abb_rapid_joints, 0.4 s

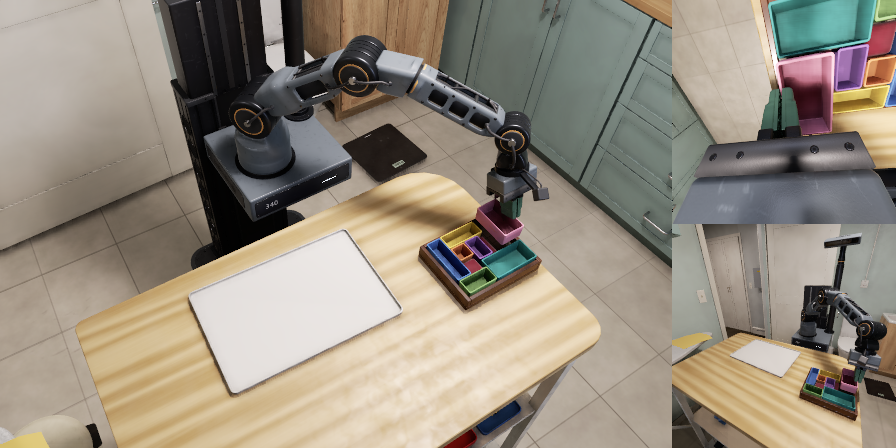R joints -37 48 61 -14 58 43, 587 345 962, 31 -2 -95, -1 -100 2, 2. Torso joints 467. Base. Camera 1104 -433 1930, -54 34 -77, 53 85 0
MoveAbsJ [-36.6,47.6,61.2,-13.6,58.2,42.7], vmax, fine, tool0;
g_MoveTo 1.6;
Set_torso [466.8];
Set_base [0.0,0.0,0.0];

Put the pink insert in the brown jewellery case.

MoveAbsJ [-36.9,48.5,63.6,-14.7,54.6,44.8], vmax, fine, tool0;
g_MoveTo 0.0;
Set_base [0.2,0.0,0.0];
